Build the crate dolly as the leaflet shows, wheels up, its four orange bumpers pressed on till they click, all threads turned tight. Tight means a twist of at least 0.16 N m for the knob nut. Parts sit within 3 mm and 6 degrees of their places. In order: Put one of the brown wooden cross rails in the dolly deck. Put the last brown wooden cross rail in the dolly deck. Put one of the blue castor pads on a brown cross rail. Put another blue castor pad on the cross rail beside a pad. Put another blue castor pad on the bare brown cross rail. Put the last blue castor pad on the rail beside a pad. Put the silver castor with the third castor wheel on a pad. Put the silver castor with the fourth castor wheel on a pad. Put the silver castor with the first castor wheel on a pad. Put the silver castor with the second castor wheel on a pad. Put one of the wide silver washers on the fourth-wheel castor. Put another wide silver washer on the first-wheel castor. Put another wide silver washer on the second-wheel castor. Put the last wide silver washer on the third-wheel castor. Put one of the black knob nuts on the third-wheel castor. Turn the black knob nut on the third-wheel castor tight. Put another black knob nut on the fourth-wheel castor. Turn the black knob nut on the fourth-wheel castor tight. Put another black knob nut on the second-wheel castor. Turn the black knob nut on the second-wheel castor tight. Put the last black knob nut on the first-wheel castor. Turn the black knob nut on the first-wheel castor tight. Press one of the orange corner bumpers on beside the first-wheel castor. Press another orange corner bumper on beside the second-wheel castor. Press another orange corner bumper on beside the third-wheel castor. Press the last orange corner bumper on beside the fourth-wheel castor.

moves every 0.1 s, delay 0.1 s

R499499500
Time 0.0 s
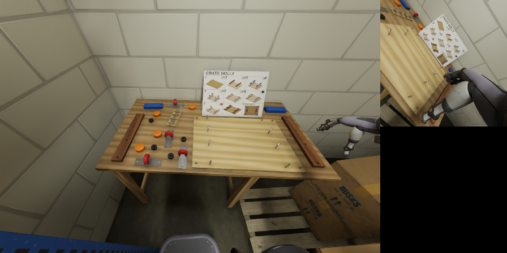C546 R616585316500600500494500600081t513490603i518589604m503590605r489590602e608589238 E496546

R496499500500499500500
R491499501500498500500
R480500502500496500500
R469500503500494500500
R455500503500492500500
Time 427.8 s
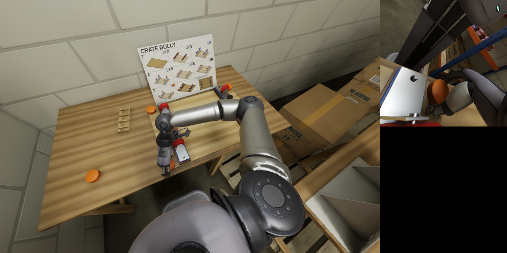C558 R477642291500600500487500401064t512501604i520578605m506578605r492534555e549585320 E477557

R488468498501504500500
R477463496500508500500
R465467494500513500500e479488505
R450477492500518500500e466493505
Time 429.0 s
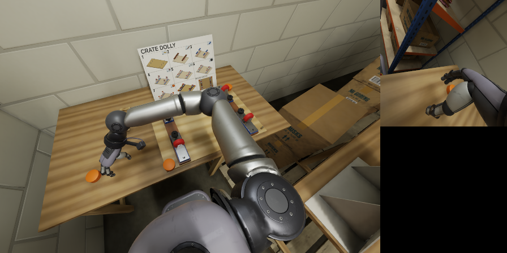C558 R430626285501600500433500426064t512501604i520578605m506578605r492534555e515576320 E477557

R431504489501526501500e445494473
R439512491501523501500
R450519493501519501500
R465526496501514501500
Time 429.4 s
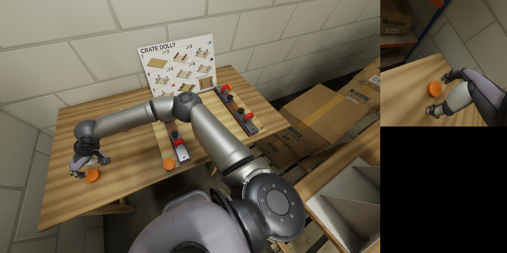C557 R406628281501600500414501450064t512501604i520578605m506578605r492534555e496574311 E477557

R477528497500509501500
R489524499
R496517499
hold
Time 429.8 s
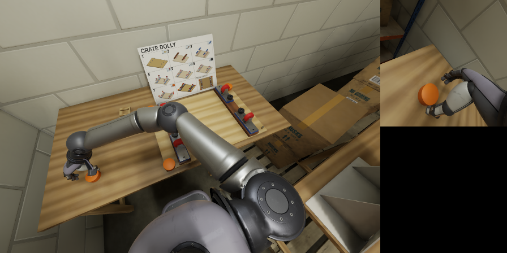C557 R396636280500600499408500461064t512501604i520578605m506578605r492534555e488577305 E477557

R500503500501500500500
hold
hold
hold
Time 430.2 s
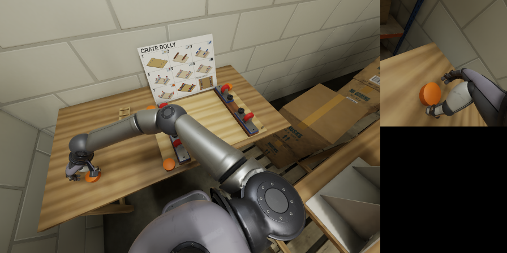C557 R396639280500600500408500462064t512501604i520578605m506578605r492534555e487578304 E477557

R501502499
R501505499
R501511498
R500516499t500506500i500496500m500496500
R500517499t500507500m500495500e501513498
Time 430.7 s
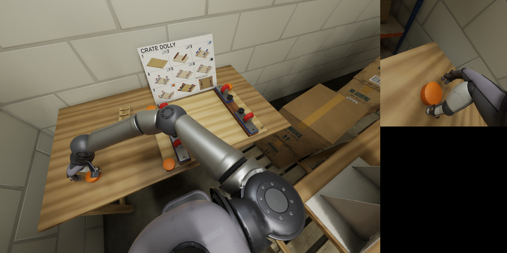C557 R396640280500600500408500462064t512501604i520578605m506578605r492534555e487579304 E477557

R500514499i500496500m500495500
Rt500506500i500496500m500495500
Rt500505500i500496500m500495500
Rt500505500i500495500m500495500
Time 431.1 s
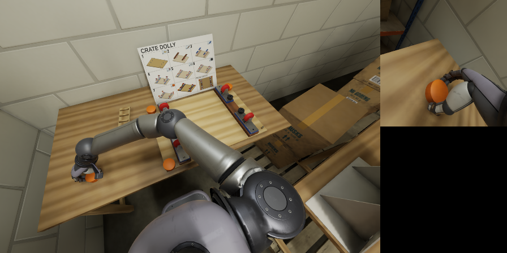C557 R396645280500600500408500462052t512508604i520573605m506572605r492534555e487582303 E477557

R500500499t500505500i500495500m500495500
Rt501500500i499500500m500499500
Rt501514499i499495500m500494499r500500499
Rt502527495i499488499m499488497r500500497
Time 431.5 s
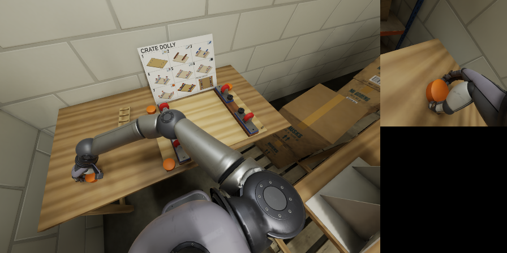C557 R396646280500600500408500462047t512510604i520570606m505569606r492534555e487583303 E477557

Rt503536489i499482497m499483495
Rt503534490
Rt503535488i498480496m500480494r500500498
Rr500500498
R501499500r500500498
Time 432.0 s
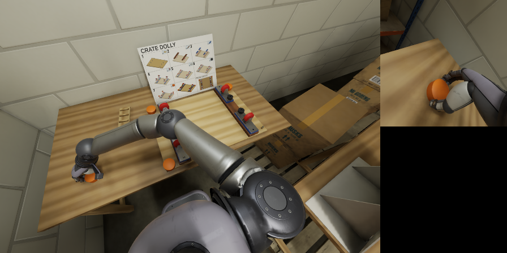C557 R396646280500600500408500462042t513513604i520569605m505568605r492534552e487583303 E477557

R505495501t502527493i498485498m500484496r500500498
R512488503499500501500t501525494i498486498m500486497r500500498
R523476507499501501500r500500498
R534465510r500501498
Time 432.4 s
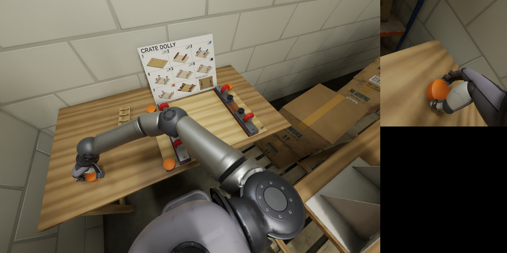C557 R398643280500600500408500462043t512513605i520569605m505568605r492534549e488581305 E477557

R548456514500502500500t502527493m500485496e546464531
R558451517500502500500t503531491i499484497m500483495e557464531
R566448519500503499500t503534489i498482497m500482495r500501499e567465528
R569448520500503499500t503535488i498481496m500481494
